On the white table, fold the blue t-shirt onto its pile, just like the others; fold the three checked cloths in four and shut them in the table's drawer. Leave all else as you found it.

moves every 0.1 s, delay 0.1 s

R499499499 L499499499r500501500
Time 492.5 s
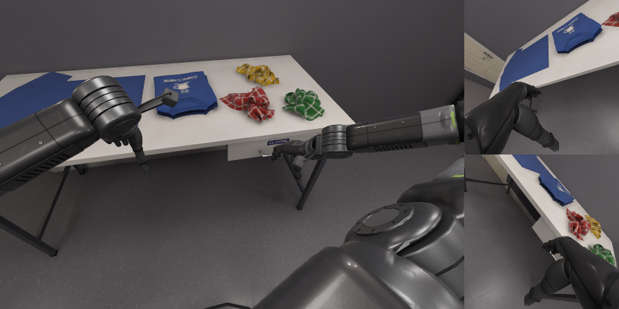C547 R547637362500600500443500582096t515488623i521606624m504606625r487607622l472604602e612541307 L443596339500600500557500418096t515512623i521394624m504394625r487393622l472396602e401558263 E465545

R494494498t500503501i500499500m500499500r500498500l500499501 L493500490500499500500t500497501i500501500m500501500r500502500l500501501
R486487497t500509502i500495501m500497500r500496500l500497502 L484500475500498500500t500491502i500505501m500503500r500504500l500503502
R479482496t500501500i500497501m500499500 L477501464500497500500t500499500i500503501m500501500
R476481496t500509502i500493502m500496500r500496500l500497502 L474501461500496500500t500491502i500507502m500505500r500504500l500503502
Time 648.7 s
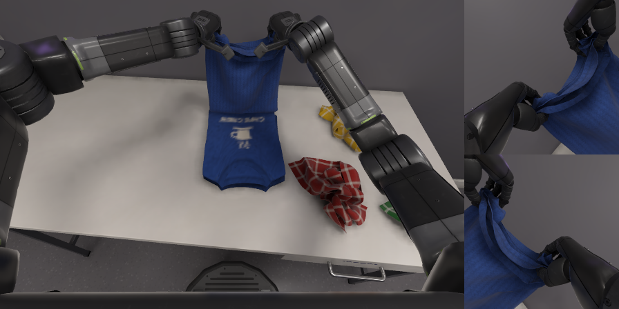C555 R532584410501582557475445580002t515543621i521560625m504561625r487556622l472558609e580589303 L486585411501582557465554424004t518458622i520438626m504439625r488444621l473442609e417548312 E500554

R500521480 L500521480
R499519479501500500500 L500519479501500500500
R500517479501500500500 L500518479501500500500
R500519479501500500500 L499519479501500500500
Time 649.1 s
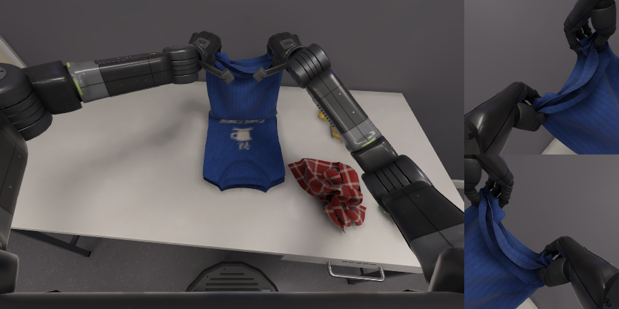C555 R532594402501581558475444579002t515543621i521560625m504561625r487556622l472558609e583597297 L486594403501581558465555424004t518458622i520438626m504439625r488444621l473442609e413555310 E500554

R500519479501500500500 L499518479501500500500
R499519479501500500500 L499519479501500500500
R499518480501500500500 L500519480501500500500
R499519479501500500500 L500519479e495513495
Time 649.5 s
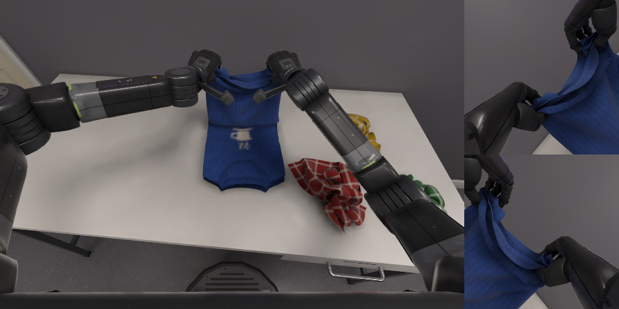C555 R532602394501580560475442578002t515543621i521560625m504561625r487556622l472558609e586604290 L486602395501580560465556425004t518458622i520438626m504439625r488444621l473442609e409562308 E500554

R500519479502500500500 L499518479502500500500e494513494
R500519479 L499519479e494513494
R500518479501500500500 L500519479502501500500
R500518478502500500500 L500518478502501500500
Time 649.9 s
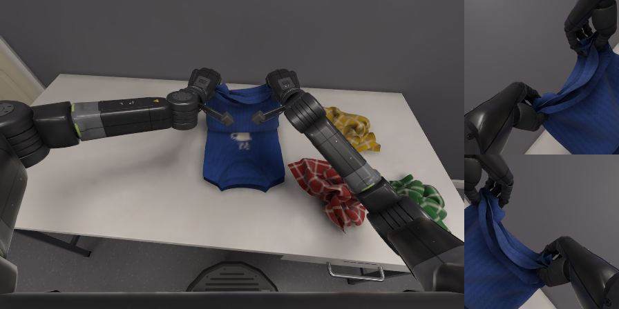C555 R532610386501579561475441577002t515543621i521560625m504561625r487556622l472558609e587610281 L485610387501579561465558426004t518458622i520437626m504439625r488444621l473442609e406568305 E500554

R500518477503500500500 L499518477502500500500
R499517477503500500500 L499517477502500500500
R500517477502500500500 L500517477503500500500e497514493
R500517477502500500500 L500517477503500500500
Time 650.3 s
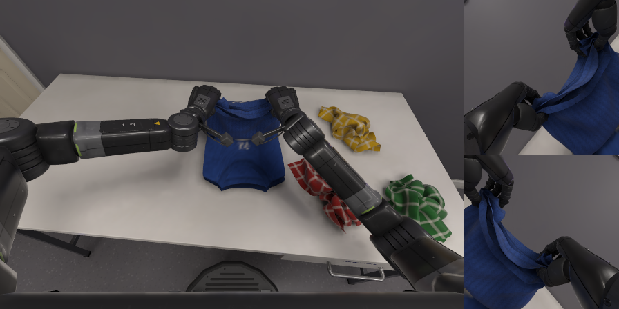C555 R532617378501577564475438575002t515543621i521560625m504561625r487556622l472558609e588616272 L485617378502577564465560428004t518458622i520437626m504439625r488444621l473442609e404574302 E500554

R500517478503500500500e502510475 L500516478503500500500
R499517478503500500500e500510474 L499517478503500500500
R499517477503500500500e499510473 L499517477503500500500
R499517477503500500500e497510472 L500518477503500500500
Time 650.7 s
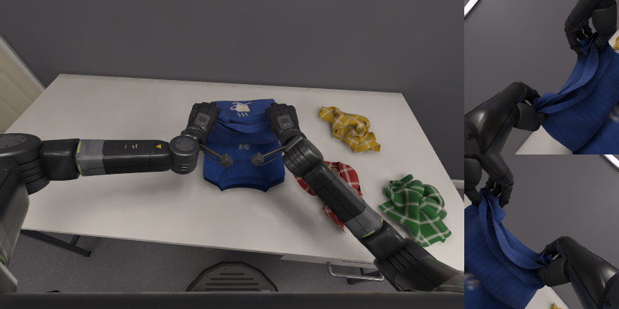C555 R532624369501574567475436572002t515543621i521560625m504561625r487556622l472558609e589621262 L485624370502574567465563431004t518458622i520437626m504439625r488444621l473442609e403580299 E500554

R500517477503501500500e496509472 L500517478
R500517478503501500500e495509471 L500517477502500501500
R500516479503500500500e494508472 L500515478503500500500
R500510486e496505482 L499510486
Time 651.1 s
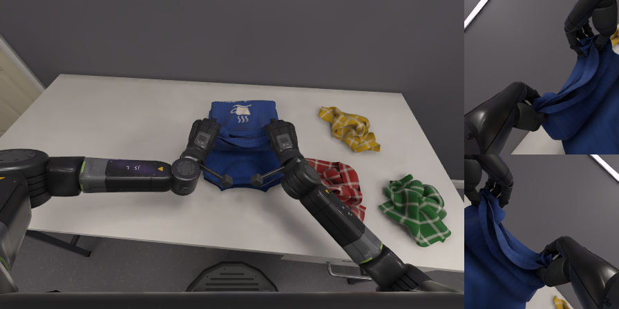C555 R532632360501572570475433570002t515543621i521560625m504561625r487556622l472558609e588625250 L485632361501572569465565433004t518458622i520437626m504439625r488444621l473442609e402586296 E500554

Re498502492 L499504494501500500500
hold
hold
hold
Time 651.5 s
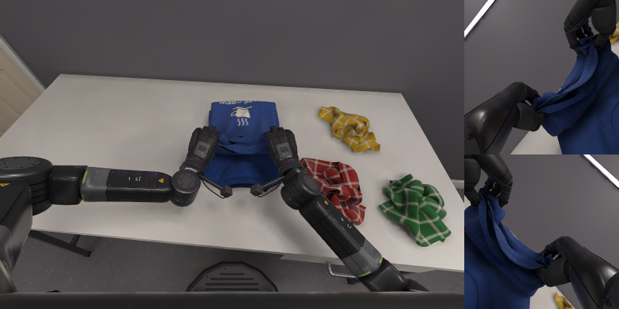C554 R532634357501570571475432568002t515543621i521560625m504561625r487556622l472558609e587626245 L485635358501571571465567434004t518458622i520437626m504439625r488444621l473442609e402589294 E500554

hold
hold
hold
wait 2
R501505495502500500500 L501504495502500500500
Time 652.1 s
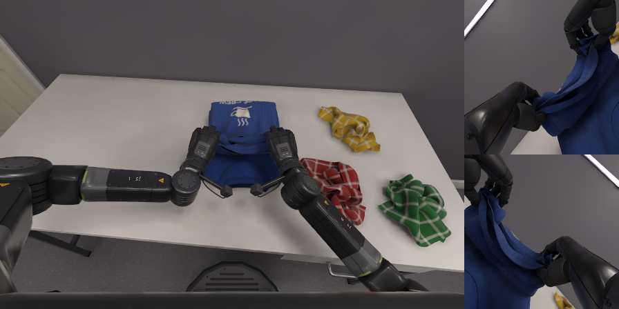C555 R532634357501571571475432569002t515543621i521560625m504561625r487556622l472558609e587626245 L485635358501571571465567434004t518458622i520437626m504439625r488444621l473442609e402589294 E500554

R501510490503500500500 L501509491503500500500
R501513487504500500500 L502513487504500500500
R501511488505500500500 L501512487505500500500
R502513488505500500500 L502513488505500500500
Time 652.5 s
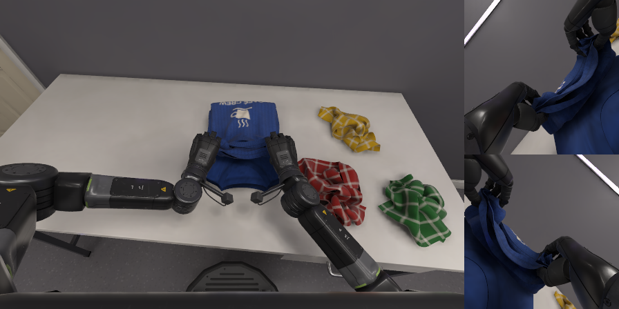C554 R532638354501567574475429565002t515543621i521560625m504561625r487556622l472558609e584627240 L485638354501568574465569437004t518458622i520437626m504439625r488444621l473442609e403592293 E500554

R502513489504500500500 L501513489504500500500
R502513489504501500500e476505474 L502513489504500500500e506510496
R502512489505501500500e475504475 L502512489505500500500e506509497
R502514489505500500500e479502478 L502513489505500500500
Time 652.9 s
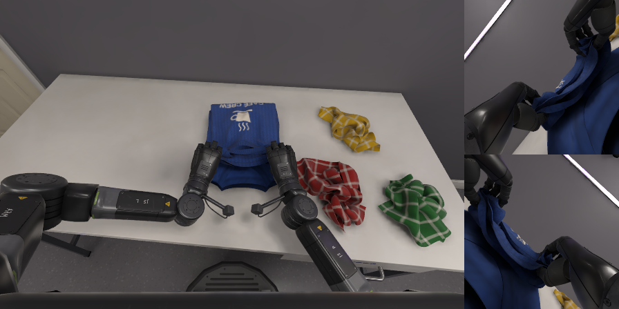C554 R533643350502563578475425561002t515543621i521560625m504561625r487556622l472558609e576630229 L486644350501563578465573441004t518458622i520437626m504439625r488444621l473442609e405597290 E500554

R502513490504500500500e492500486 L502513489504500500500
R502508493503500500500e501499494 L502508493503500500500
R501503497e503499498
hold
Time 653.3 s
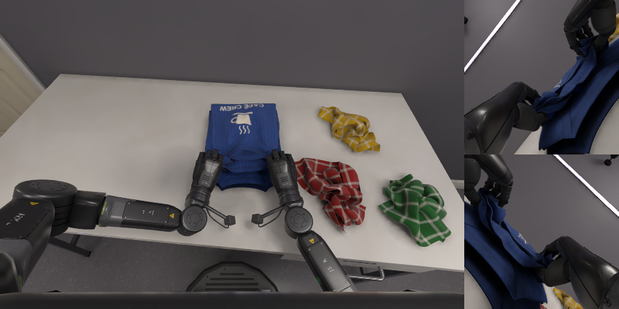C554 R533648346501558581475422557002t515543621i521560625m504562625r487556622l472558609e572630223 L487648347501558581465576446004t518458622i520437626m504440625r488444621l473442609e408601289 E500554

hold
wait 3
L500500501
hold
hold
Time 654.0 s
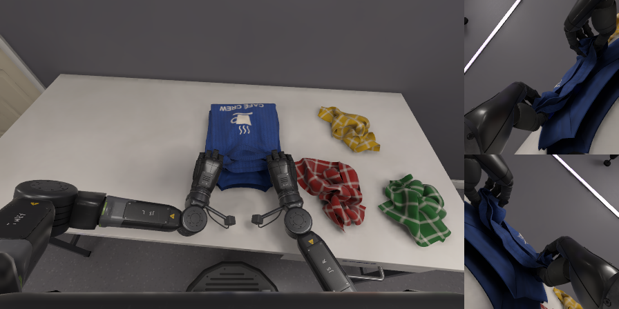C554 R533648346501558581475422557002t515543621i521560625m504562625r487556622l472558610e572630223 L487648347501559581465576445004t518458622i520437626m504440625r488444621l473442609e408601289 E500554

L500499500
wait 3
R500499500 L500499500
Rt502509497i500491497 Lt499487495i500513496
R500498500t502506498i500492498m500496499 L500498500t498495498i500509497m500503499r500498500l500498500
Rt502505499i500493498 Lt497507501i501503499m500499500r500494500l500494500
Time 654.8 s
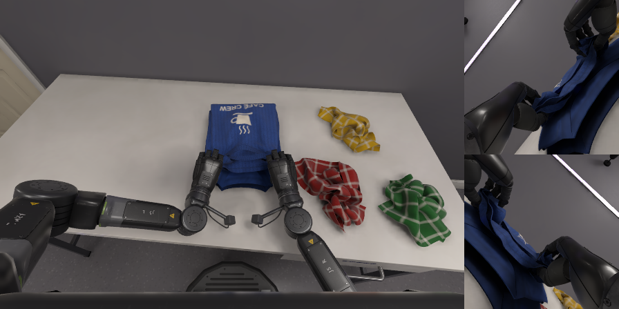C554 R533648346501558581475422557002t515543621i521560625m504562625r487556622l472558609e572630223 L487648347501559581465576445005t518458622i520437626m504440625r488444621l473442609e408601289 E500554

R501498499t501499501i500497499m500498499r500503500l500503500 L500498499t497510502i501501500r500494500l500494500
Rt500492502i500501500m501500500r500506500l500505500 Lt497509502i500501500m500498501
Rt500490502i500502500r500506500l500506500 Lt498506501r500498500
Rt500491501i500503500m500501500 Lt499502500i500501499
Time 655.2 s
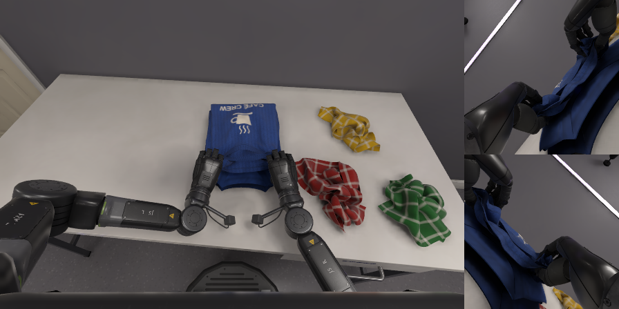C554 R534647346501558581475422557006t515539623i521559625m504561625r487558622l472561610e571630223 L487647347501559581465576445015t515468625i521438626m504438625r488439621l473436609e407601289 E500554

Rt500495501 Lt500499500
Rt500496500i500503500m500503500r500503500l500503500e501500501 Lt500500499i500497500m500498500r500497500l500497500
R500499500t500498500m500502500e504500502 L500499500
Re505499502 Lt500501500i500498500r500498500
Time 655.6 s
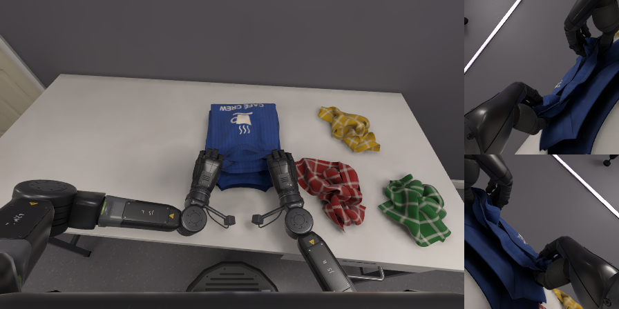C554 R534647346501558581475422557017t515531624i521563625m504563625r487563622l472565610e572630223 L487647347501559581465576445017t515470625i521438625m504437626r488437621l473435609e407601289 E500554

hold
R500499500t500497500i500503500m500503500r500503500l500503500 Lt500503500i500498500m500497500r500498500l500497500
L500499500
Rm500502500 L500498500r500498500l500498500
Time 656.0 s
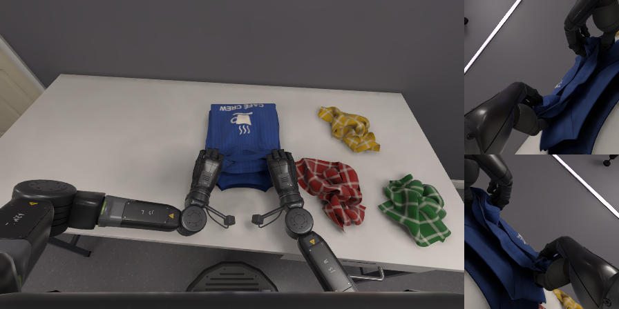C554 R533647346501558581475422557021t515529624i521565625m504565625r487565622l472567610e573630223 L487647347501559581465576445021t515471625i521435625m504435626r488435621l473432609e407601289 E500554

R500499500
Rt500496500i500503500m500502500r500503500l500502500 Lt500503500i500497500m500497500r500497500l500498500
R500498500 L500499500
Rm500502500 Ll500498500
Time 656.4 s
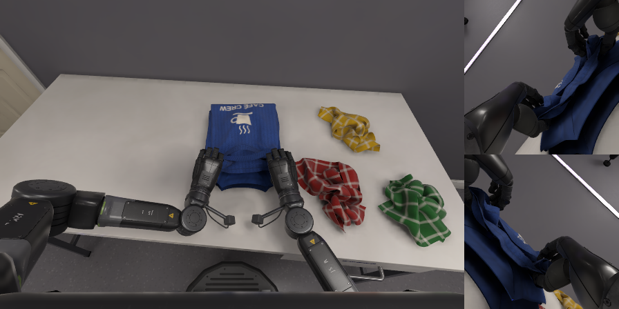C554 R533647346501558581475422557026t515527624i521567625m504567625r487568622l472570610e573630223 L487647347501559581465576445026t515474624i521433625m504432626r488432622l473430609e407601289 E500554

hold
Rt500496501i500502500m500503500r500502500l501503500 L500499500t501503500i500497500m500498500r500497500l500497500
R500499499t500495501
Rt500495501 Li500498500
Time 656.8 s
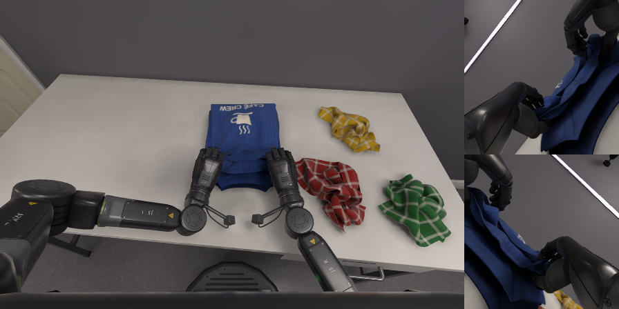C554 R533646346501558581475422557030t515525624i521570625m504570625r487571622l472572610e572630223 L487647347501559581465576445031t515476624i521430625m504430626r488430622l473428609e407601289 E500554

Rt500495500 L501499500t500503501
Rt501495500
hold
Rt501495501
Lt501502500
hold
Rt501495500
R500500498499500500500t501492500i500502500m500502500r501502500l500502500e503500499 L500499497499500500500t501505500i500498500m500498500r500498500l500498500
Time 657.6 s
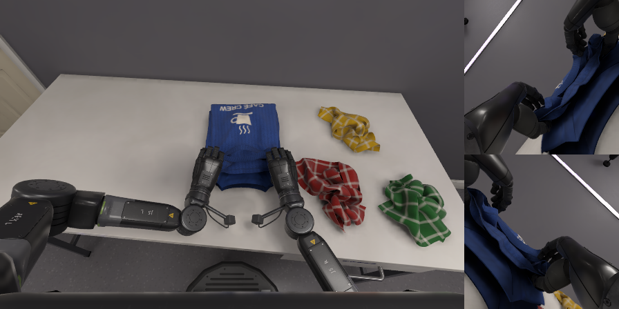C554 R533646346501558581475422557034t515523624i521571625m504572625r487572622l473574610e572630223 L487647347501559581465576445034t515478624i521428625m504428626r488427622l473426609e407601289 E500554

R500500492497500500500e505498494 L499499492498500500500
R501499487496500500500t501490500i500504500m500503500r500504500l500504500 L499499487496500500500t501507500i500497500m500496500r500497500l500497500
R501499485496500500500t500490501 L499499485496500500500
R500499485496500500500t500488500i500503500m500503499r500503500l500503500 L499499485496500500500t500508500i500497500m500497500r500497500l500497500
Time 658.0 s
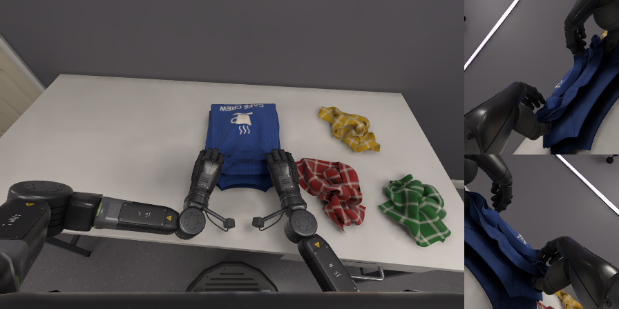C554 R534646343501561579475424560040t515520624i521575625m504575626r488575622l473577610e574629221 L487646343501561579465574443040t515480624i521425626m504425626r488425622l472423609e406600288 E500554

R500500484496500500500m500502499 L498499485496500500500i500498500r500498500
R501499483495500500500t501490500m500501500 L498499484495500500500t500507500
R502499481494500500500 L498498482494500500500
R502498480493500500500t501491501 L498497481493500501500e494497498
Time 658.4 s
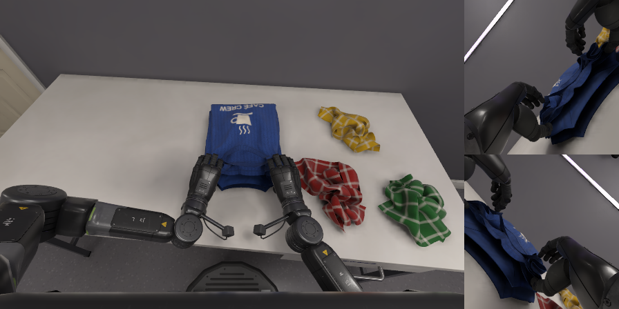C554 R534645336501566575475427564047t515515624i522577625m504577625r488577622l473579610e578627217 L486646337502566575465571438045t515484624i521423626m504423626r487423622l472421609e404601286 E500554

R502497480493500500500t500498501 L498496481493500500500t501501501e494496499
R502494482493499500500r500499500l500499500 L497494482493500500500t500497500i500501499m500501499
R504492484492500500500t500510500i499497500m500499500r500494500l500494500 L495492484492500500500t500491499i500504499m500502499
R506489487489500500500t500503499i499499500r500499500l500500499 L493489488489500500500t500495500i500501500m500501500r500501500l500501500
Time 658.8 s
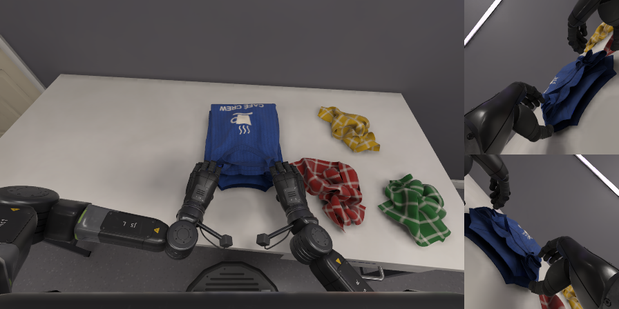C554 R535644328501573568475434571051t515510625i521577625m504577625r488577622l473578610e587624215 L484645329501573568465564432047t515486624i521424625m504424625r487423622l472421609e401599285 E500554

R508486490486500500500t500505499l500501500 L492486491486500500500t500494500i500502500m500502500
R510483493484500500500t500503500i500499500m500499500r500502500l500502500 L490483493484500501500t500500501i500499500m500500501r500502500l500501500
R511482493483500500500t500510499i500495499m500497499 L490482494484500501500e485478505
R511481493483500500500t499500500i501500500m500500501r500499500l500499500 L489481494484500500500t500501500i500500501m500501500l500501500e485476505
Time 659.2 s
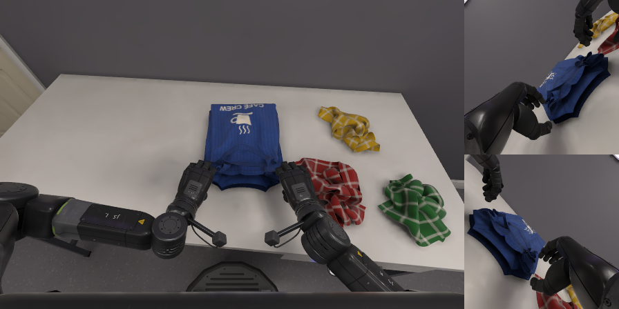C554 R538639323501585553475449582043t516517624i521574625m504575625r488576622l473578609e598619221 L481639324501585552465549420040t515481625i521425625m504425626r488424622l472422609e395594284 E500554

R511482493483500500500t500505499i500498500m500498500 L489482494484500500500m500501500r500501500e486475504
R508486495487500500500t500499501i500502501m500500501 L491486495487500500500i500501500
R504492497493500500500 L496492497493500500500
Rm500501500 L499498499
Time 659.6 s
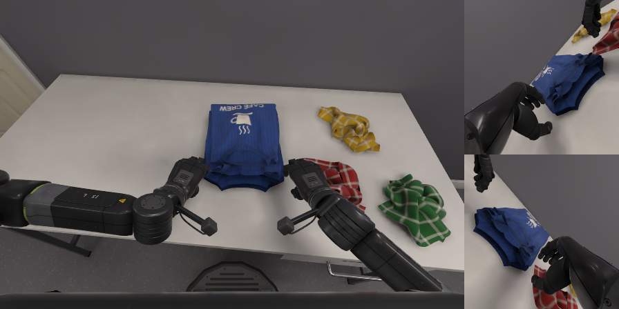C554 R542633320501594535475466591038t515521624i521573625m504574626r488575622l473577609e607615231 L477634321501594535465533412040t515481624i521426625m504426626r488425622l472423609e389585286 E500554

hold
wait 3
R500500501
R499500502
hold
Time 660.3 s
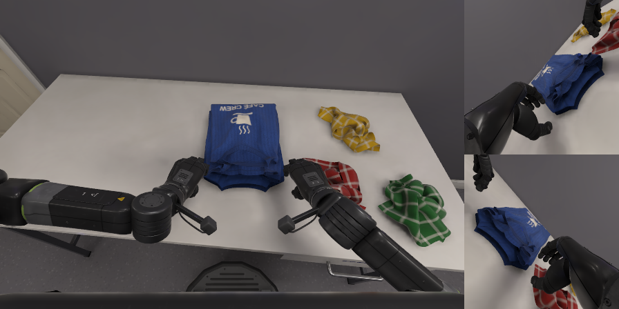C554 R542633320501594534476467591040t515520625i521574626m504575625r488575622l473577609e607614232 L477633321501594534465532412040t515481624i521426625m504426626r488425622l472423609e389584286 E500554

hold
R500500500
hold
R500500501499499500500m500499500r500499500l500499500 L501500501499501500500t500499500m500501499r500501500l500501500
R498500506497494500500 L503499507497505501500
R495499513495489499500t500501500i500499500l500499500 L506498514495508501500r500501500l500502500
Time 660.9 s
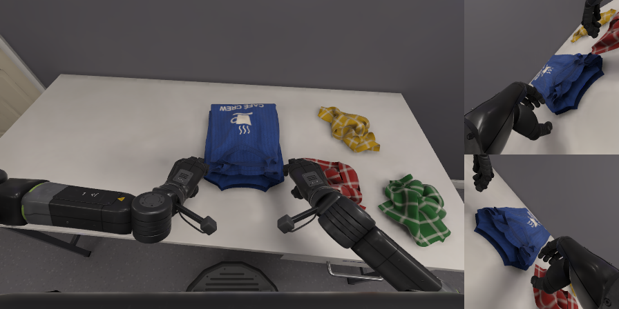C554 R542633320501594534475467591040t515520625i521574626m504574625r488575622l473577609e607614233 L477633321501594534464532412040t515481624i521426625m504426626r488425622l472423609e389584286 E500554

R494499517494486498500m500499500l500499500 L508498519494510501500t500496499i500502500m500501500l500501500
R494499518493485498500t500502500i500499500r500499500l500498500 L508498519493511501500t500498500r500501500l500501500
R494499517493485499500i500499500m500499500l500499500 L508498519493511501500t500497500
R493498516493485499500i500499500r500498500l500499500 L508497518493511501500t500492499i500504500m500502500r500501500l500501500
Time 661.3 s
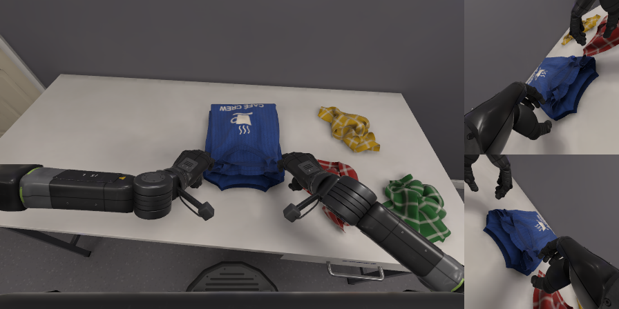C554 R540634325498596526459475588038t515521625i521573626m504573625r488574622l473575609e612610244 L480633327503596526453524415036t515478624i521427625m504427625r488426622l472424609e389578289 E500554

R493499515493485499500i500499500m500499500 L509497517493511500500t500498500i500501500m500501500r500501500
R493498516493485499500t500501500i500499500l500499500 L508497517493511500500t500495499i500503500m500502500r500502500l500502500e506477514
R493498516494485499500i500499500m500499500l500499500 L508498517494511501500t500504500i500499500m500500501r500501500e508478515
R493499516494485499500t500502500r500499500l500498500 L508498518494511501500t500503500m500499500r500501500
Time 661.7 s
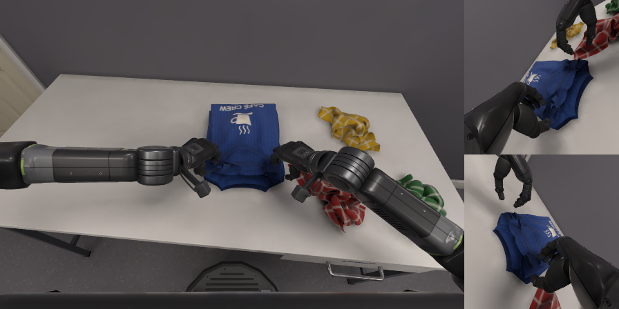C554 R537634331496599516441485579035t515522625i521572626m504572625r488572622l472575609e614605257 L484633333505599516440516422029t515474624i521430625m504429625r488428622l472426609e390570294 E500554

R493501515493486499500i500499500m500499500 L508500517493511501500t500503501i500499500m500501500
R493502515494486499500i500499500m500499500 L509500516493511501500m500501500
R492505515495485498500 L509503516495510502500
R492508514497484497500 L509506515497510503500
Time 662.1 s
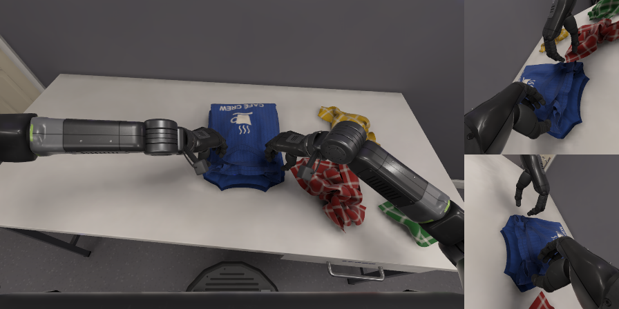C555 R534634338495600506425493566033t516523625i521571626m504571625r488571622l472573609e611601268 L487633340505600505428507431032t515476624i521429625m504429625r488429622l472427609e395562300 E500554

R492511514497484496500 L509509515497510503500
R493512512498486496500 L509509514497509503500
R495507508499491498500 L506505508
L502501502500502501500
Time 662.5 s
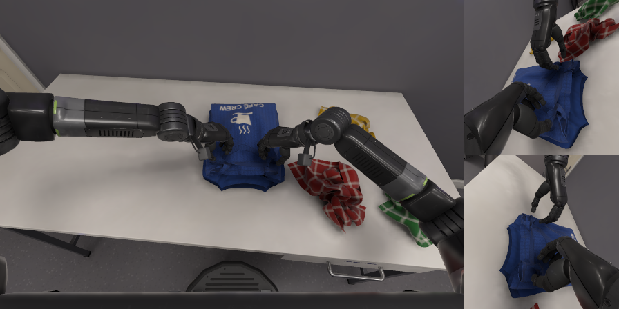C555 R531638343499600500412499548032t516523625i521571626m504571625r488571622l472573609e606600277 L491636347501600500419501442032t515476624i521429625m504430625r488429622l472427609e403557306 E500554

hold
hold
hold
hold
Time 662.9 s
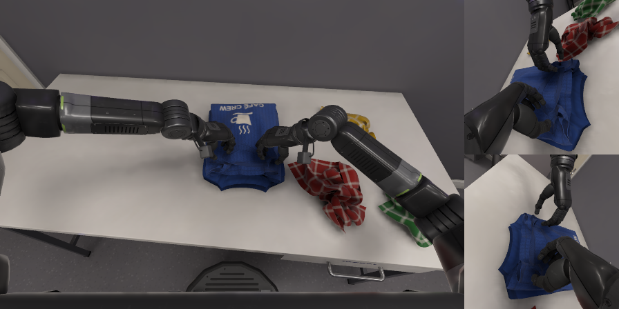C555 R531639344500600500411500545032t516523625i521571626m504571625r488571622l472573609e605600278 L492637347500600500418500443032t515476624i521429625m504430625r488429622l472427609e405557307 E500554

R500500499
hold
hold
R500499499
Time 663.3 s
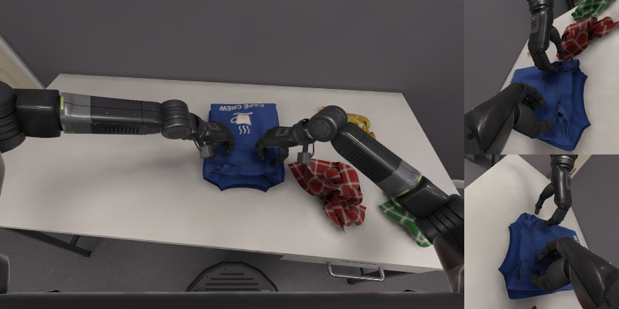C555 R531639344500600500411500546032t516523625i521571626m504571625r488571622l472573609e605600278 L491637347500600500418500443032t515476624i521429625m504430625r488429622l472427609e405557307 E500554

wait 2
R500503499 L500503499
R500506499 L500507499
R500509499 L500509499
R499508500 L500509499
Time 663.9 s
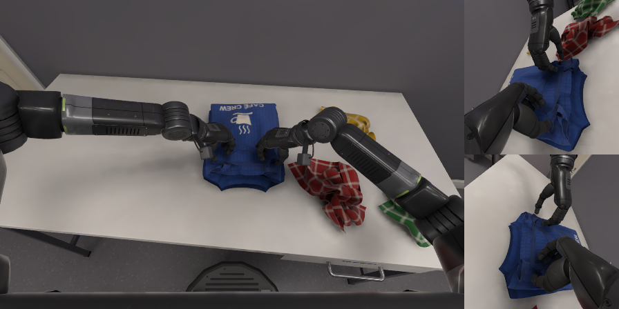C555 R531641344500600500411500546032t516523625i521571626m504571625r488571622l472573609e605601278 L492638347500600500418500443032t515476624i521429625m504430625r488429622l472427609e405558307 E500554

R499509500 L500509499
R499508500 L500509499
R500509500 L500508499
R500508499 L500508499e503503501
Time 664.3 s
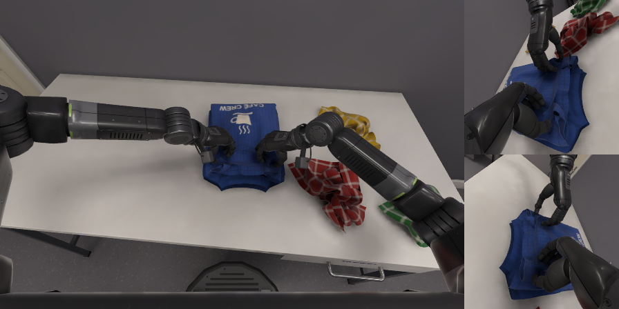C555 R531645344500600500411500546032t516523625i521571626m504571625r488571622l472573609e604602277 L492642347500600500418500443032t515476624i521429625m504430625r488429622l472427609e406560307 E500554

L500505499
hold
R499499500
hold
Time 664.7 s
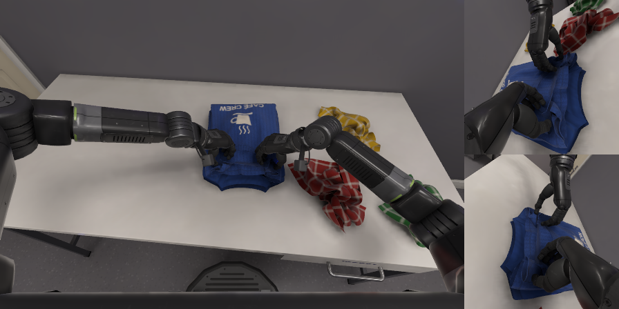C555 R531647344500600500411500546032t516523625i521571626m504571625r488571622l472573609e603603277 L492645347500600500418500443032t515476624i521429625m504430625r488429622l472427609e407562307 E500554

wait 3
R500498499
R499498498 L499498499
hold
hold
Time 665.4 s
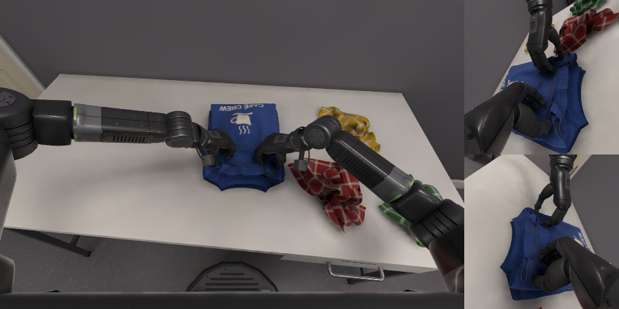C555 R531647344500600500411500546032t516523625i521570626m504571625r488571622l472573609e603603277 L492645347500600500418500443032t515476624i521429625m504430625r488429622l472427609e407562307 E500554

R500499499
hold
Rt500504499i500498500r500495500l500495500 Lt500499500r500504500l500504500
Rt500509498i500496499m500498499r500494500l500494500 Lt500494499i500502500m500502500r500506500l500506500
Rt500513497i500493498m500497499 Lt501489498i500505499m500503499
Rr500497500 Lt501487497i500506499m500504499r500503500
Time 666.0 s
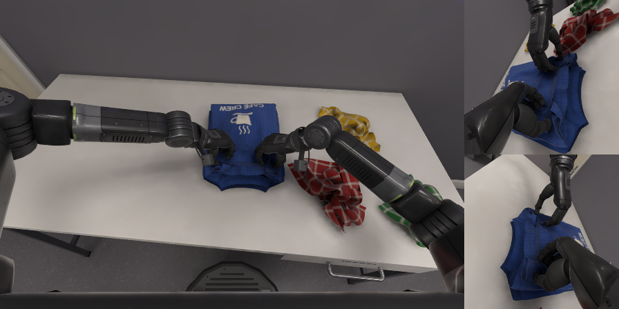C555 R531647344500600500411500546024t516529624i521567625m504570625r488566622l472568609e603603277 L492645347500600500418500443027t515473624i521431625m504431625r488433622l472431609e406561307 E500554

Rt500507498i500496499m500497500l500499500 Li500505499m500504499r500502500l500502500
Rt500504499i500497500m500497500r500498500l500498500 Lt500494499i500504500r500502500l500503500
Li500503500m500503500r500503500
Rt500502500i500498500m500498500r500498500l500498500 Lt500497500i500503500l501503500
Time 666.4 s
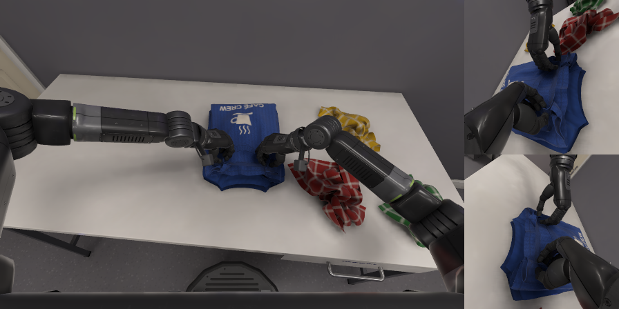C555 R531647344500600500411500546011t516538621i521562624m504566624r488564622l472566609e603603277 L492645347500600500418500443010t516462622i521437624m504435624r488436622l472434609e406561307 E500554

Rt500503500i500498500m500498500r500498500l500498500 Lt500497499i500503499m500503499r500503500l501503500
Ri500498500m500498500r500498500l500498500 Lt500497499i500503499m500503499r500503500l500503500
Rt500503500i500497500m500498500r500497500l500498500 Lm500503500
Rm500497500l500497500
Rt500502499i500497499r500497500 Lt500498500i500502500r500501500l500501500
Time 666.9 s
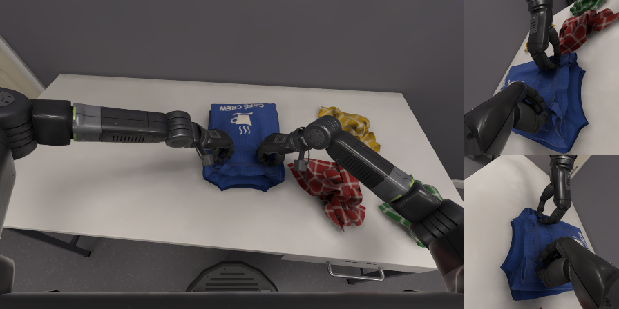C555 R531647344500600500411500546004t516542621i521559624m504563625r488560622l472563609e603603277 L492645347500600500418500443004t516459621i521440624m504439624r488440622l472438609e406561307 E500554

Rt500503499i500497499m500497499r500497500l500497500 Lt500497500m500501500r500501500
Li500503500l500502500
Lt500496499m500502500r500502500
Rm500499500 Li499504499r500502500l500502500
Lm500502500r500502500l500502500
